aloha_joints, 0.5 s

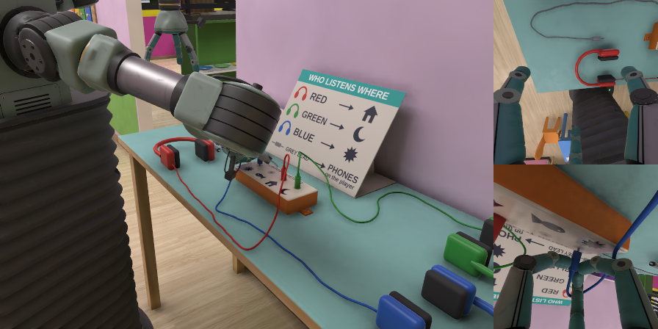R joints 12 79 -44 138 26 -75 27, 437 -393 804, 78 -13 -61, 27 95 15, 8, tips 0 -15 134, 5 9 130, -7 8 131. L joints 104 2 -87 78 -117 119 -53, 489 -62 996, 0 0 -100, 0 -100 0, 142, tips 0 82 147, 71 -41 147, -71 -41 147. Torso joints 282. Camera -374 -880 1196, 77 50 -40, 55 -84 0
[1.817, 0.040, -1.517, 1.366, -2.042, 2.070, -0.923, 1.00, 0.000, 0.082, 0.147, 0.071, -0.041, 0.147, -0.071, -0.041, 0.147, 0.208, 1.384, -0.765, 2.407, 0.450, -1.304, 0.464, 0.06, 0.000, -0.015, 0.134, 0.005, 0.009, 0.130, -0.007, 0.008, 0.131, 0.282]

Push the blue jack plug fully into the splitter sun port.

[1.817, 0.038, -1.518, 1.365, -2.042, 2.070, -0.923, 1.00, 0.000, 0.082, 0.147, 0.071, -0.041, 0.147, -0.071, -0.041, 0.147, 0.405, 1.369, -0.776, 2.359, 0.939, -1.396, 0.110, 0.00, 0.000, -0.003, 0.126, 0.000, -0.001, 0.124, 0.002, -0.001, 0.123, 0.282]
